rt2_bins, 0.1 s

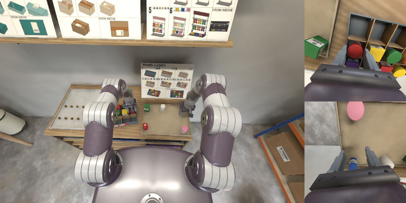R 475 -230 936, 1 1 -100, -21 98 1, 60. L 512 193 896, -1 -1 -100, -22 98 0, 50. Base. Camera 16 3 1757, 57 2 -82, 4 -100 0

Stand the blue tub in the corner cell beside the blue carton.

0 144 127 128 128 128 129 92 128 126 137 128 128 127 118 128 128 128
